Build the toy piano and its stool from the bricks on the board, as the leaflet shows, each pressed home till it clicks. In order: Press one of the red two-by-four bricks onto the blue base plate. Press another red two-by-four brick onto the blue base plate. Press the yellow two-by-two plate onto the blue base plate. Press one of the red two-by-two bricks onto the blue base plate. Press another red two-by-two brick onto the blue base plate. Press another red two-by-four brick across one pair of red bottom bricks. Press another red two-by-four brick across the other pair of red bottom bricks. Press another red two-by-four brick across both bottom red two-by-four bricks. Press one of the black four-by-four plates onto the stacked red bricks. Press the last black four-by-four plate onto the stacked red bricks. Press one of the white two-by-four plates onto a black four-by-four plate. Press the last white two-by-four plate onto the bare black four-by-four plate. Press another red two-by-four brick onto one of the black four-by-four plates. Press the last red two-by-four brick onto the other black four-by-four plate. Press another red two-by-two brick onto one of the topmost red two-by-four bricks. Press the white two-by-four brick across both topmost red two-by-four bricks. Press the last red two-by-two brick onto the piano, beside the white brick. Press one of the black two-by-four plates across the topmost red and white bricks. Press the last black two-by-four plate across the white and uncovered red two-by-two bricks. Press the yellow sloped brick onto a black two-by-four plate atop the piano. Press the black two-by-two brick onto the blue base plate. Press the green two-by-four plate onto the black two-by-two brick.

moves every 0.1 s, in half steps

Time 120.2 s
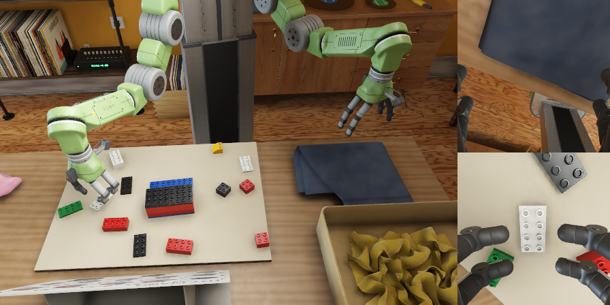C545 R404693409500600500588500452042t518471631i518529631m482529631r482472631e436647478 L597669454500600500409500458126t518574647i518426647m482426647r482574647e557630515

R498544500
R498534500498502500500
R500528504
R502518504
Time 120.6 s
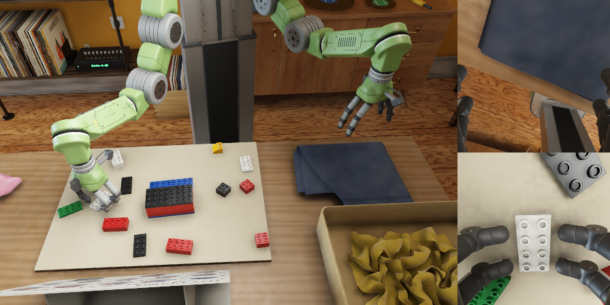C545 R404702409501600500587499451042t518471631i518529631m482529631r482472631e436650479 L597669454500600500409500458126t518574647i518426647m482426647r482574647e557630515

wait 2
R500500502
hold
Rt500505500i500495500m500495500r500505500
hold
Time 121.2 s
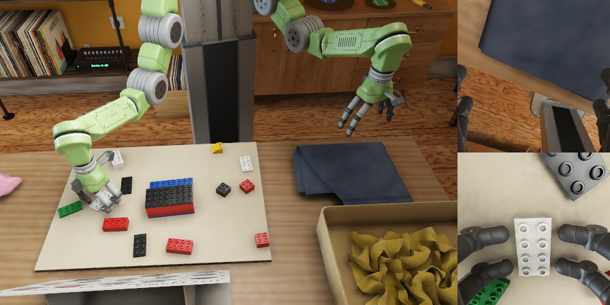C545 R404702409500600499587499451041t518472631i518529631m482529631r482472631e436651479 L597669454500600500409500458126t518574647i518426647m482426647r482574647e557630515

Ri500495500m500495500r500505500
Rt500502500i500495500m500495500r500505500
Rt500502500i500495500m500495500r500505500
Rt500502500
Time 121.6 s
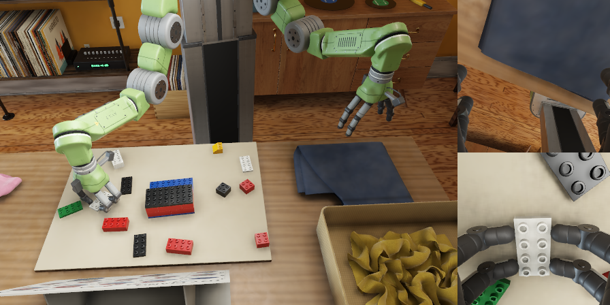C545 R404702409500600499587499451029t518477631i518522631m482522631r482478631e436651479 L597669454500600500409500458126t518574647i518426647m482426647r482574647e557630515

Rt500503500i500501500m500501500r500499500
Rt500500499i500497498m500496498r500504498
Rt500503498i500492496m500491496r500509496
Rt500506497i500487494m500486494r500514494
Rt500507497
Rt500505498i500490497m500490496r500512496
R500498502t500506497i500489496m500489495r500513495
R500494502
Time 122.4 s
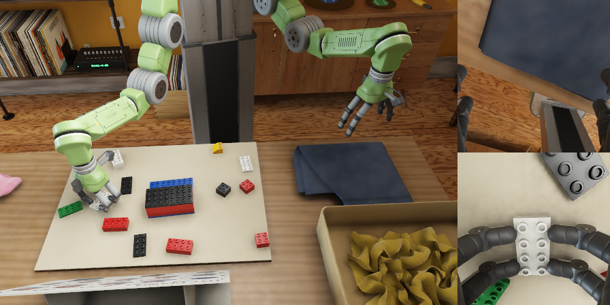C545 R404702409500600499587499451026t518478630i518520630m482520630r482479630e436651479 L597669454500600500409500458126t518574647i518426647m482426647r482574647e557630515

R502486502m500488495r500513494
R506474501500502500500
R520462500500510500500
R546454499500524500500
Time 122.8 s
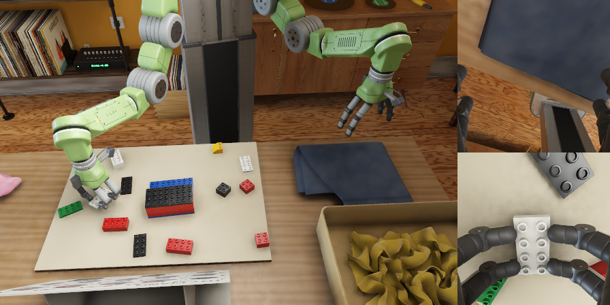C545 R406697409500600499585499448026t518478630i518520630m482520630r482479630e437650479 L597669454500600500409500458126t518574647i518426647m482426647r482574647e557630515

R572446497500542500500
R594438497502560500500t500505498i500490496m500490495r500512495
R608440495502574500500r500511495
R612456495500580498500i500491496
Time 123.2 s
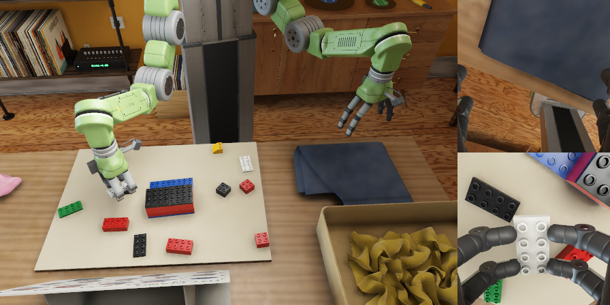C545 R424685408499600499558500418026t518478630i518520630m482520630r482479630e442649479 L597669454500600500409500458126t518574647i518426647m482426647r482574647e557630515

R606480496500574498500
R590504497500560498500
R568516497500542498500t500504498i500492496m500491496
R544514500500524498500r500510495
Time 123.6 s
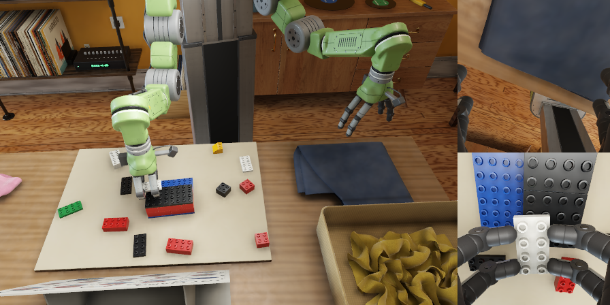C545 R444685407499600499517499401026t518478630i518520630m482520630r482479630e448651479 L597669454500600500409500458126t518574647i518426647m482426647r482574647e557630515

R524506500500512498500
R510502503
Re501468508
hold
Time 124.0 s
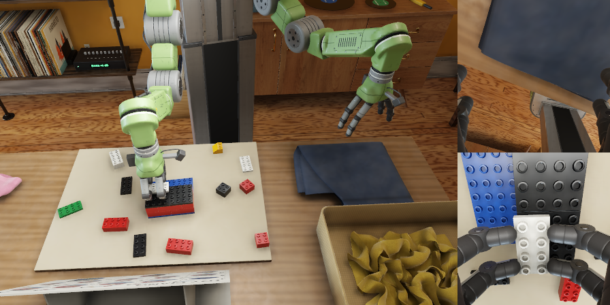C545 R447686407500600499511499401026t518478630i518520630m482520630r482479630e449652479 L597669454500600500409500458126t518574647i518426647m482426647r482574647e557630515

Re499468506
Re499468506
R498500500
hold
Re499468506
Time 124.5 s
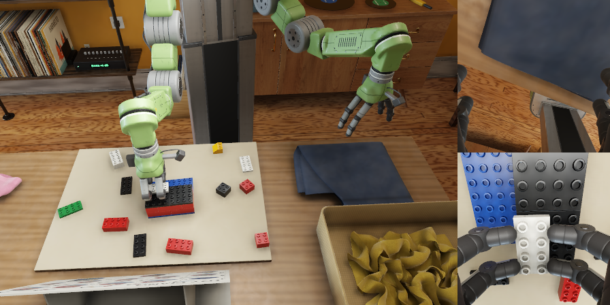C545 R447686407500600499512499401026t518478630i518520630m482520630r482479630e449652479 L597669454500600500409500458126t518574647i518426647m482426647r482574647e557630515

R498498502
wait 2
R498504502502502500500
R498508500
R500508500500502500500
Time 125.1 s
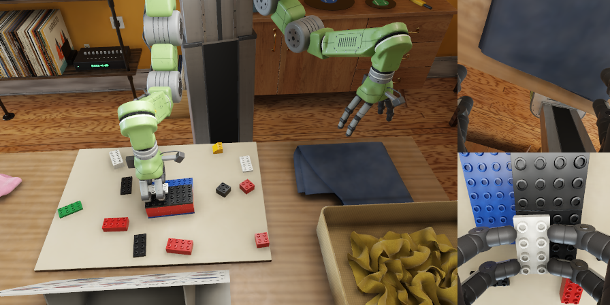C545 R446687407500600500511500401026t518478630i518520630m482520630r482479630e449652479 L597669454500600500409500458126t518574647i518426647m482426647r482574647e557630515

R500504502
R500506504
R500506502
R500512502
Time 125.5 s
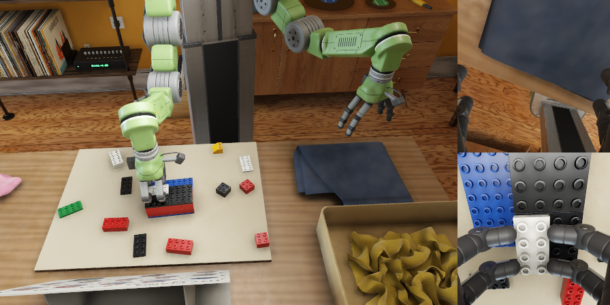C545 R447688407500600500510500401026t518478630i518520630m482520630r482478630e449653479 L597669454500600500409500458126t518574647i518426647m482426647r482574647e557630515

R500520502
R500526504t500505498i500491496m500491496r500512495
R499530506t500506498m500490496r500513495
R499526506i500490496m500489496
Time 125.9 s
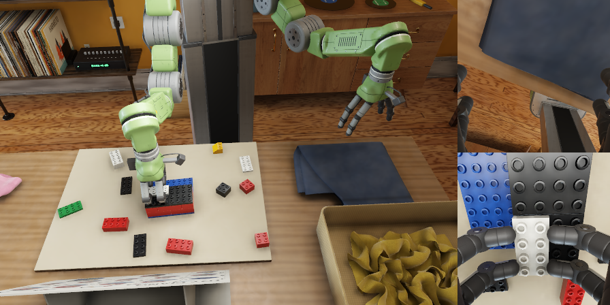C545 R447689407500600498510498401026t518477629i518520628m482520629r482478629e449653479 L598669455500600500409499458126t518574647i518426647m482426647r482574647e557630515

Rt500507498
hold
hold
R500514504t500503499i500494498m500494498r500507498
R500506502t500500501i500499500m500499500r500501500
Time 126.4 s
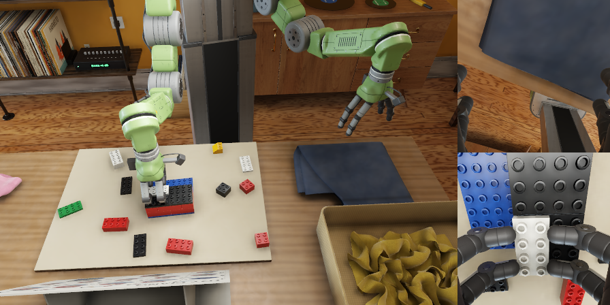C545 R447689407500600499510499401026t518477629i518519628m482520629r482478629e449653479 L598669454500600500409500458126t518574647i518426647m482426647r482574647e557630515

R500504502t500499500i500501500m500501500r500499500
Rt500498500i500502500m500502500r500499500
R498502504t500497499i500503500m500503500r500498500
R498500504t500497501i500504501m500504501r500497501
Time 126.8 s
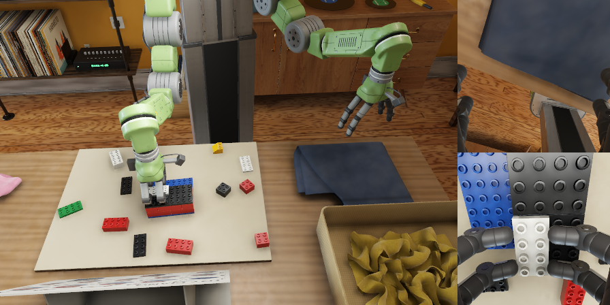C545 R447689407500600500510500401029t518475629i518520628m482520628r482477629e449653479 L597669454500600500409500458126t518574647i518426647m482426647r482574647e557630515

R498496502t500496501i500508502m500508502r500494501
R500490502i500510503m500510503r500496501
R499482508i500507502
R498480518500498500500i500503501m500503501
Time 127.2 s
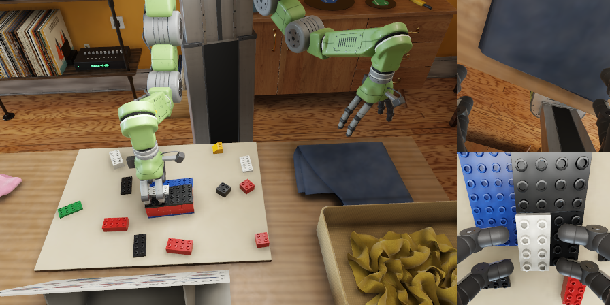C545 R446687408500600500510500401042t518471630i518529630m482530631r482472630e449652480 L597669454500600500409500458126t518574647i518426647m482426647r482574647e557630515

R495484533
R494494543i500499500m500499500
R497502532
R499510512m500499500
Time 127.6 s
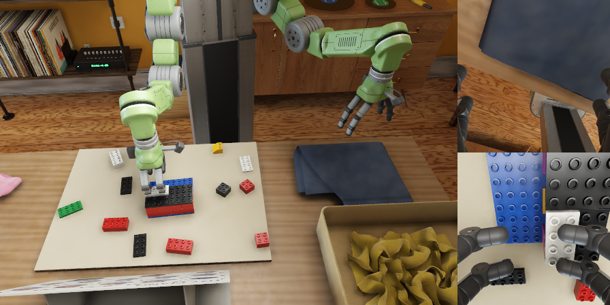C545 R446686414500600499511499401042t518471630i518529630m482529631r482472630e449652486 L597669454500600500409500458126t518574647i518426647m482426647r482574647e557630515

R500520500
R500528498
R500536502i500501501
R499542506t500500501
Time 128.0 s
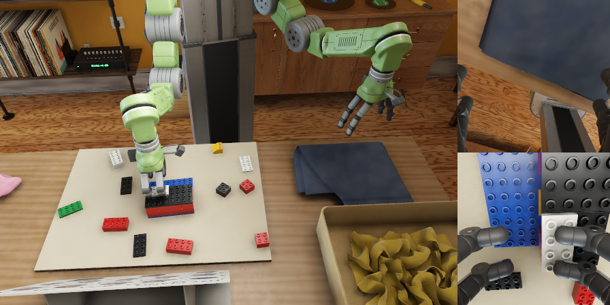C545 R446689413500600497511497401039t518471630i518525626m482526626r482472630e449654486 L598669454500600500409500458126t518574647i518426647m482426647r482574647e557630515

R499542508i500504505m500504505
Ri500505506
Ri500506508m500505507
Rm500506508
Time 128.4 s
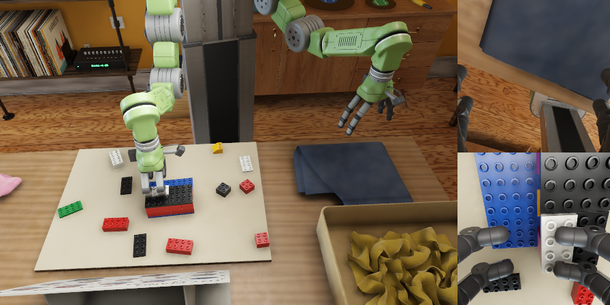C545 R446689413500600495511495401039t518471631i518526626m482526626r482472630e449655487 L598669455500600500409499458126t518574647i518426647m482426647r482574647e557630515

Ri500507510m500507509
Ri500508510
R499536510i500509510m500508510
R499520508i500510509m500509509
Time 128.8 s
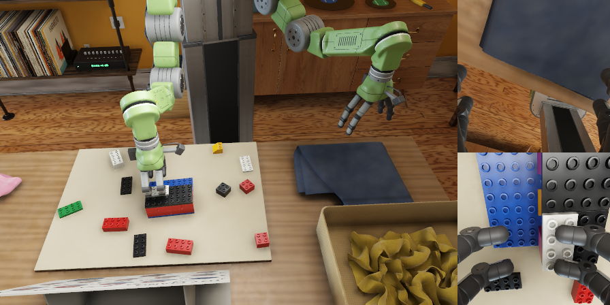C545 R446688414500600494511494401040t518471631i518527630m482527630r482472630e449655487 L598669455500600500409499458126t518574647i518426647m482426647r482574647e557630515

R499500506i500510509
R500494502m500508506
R502490498508498501500
R512484499506494501500i500506502m500505502
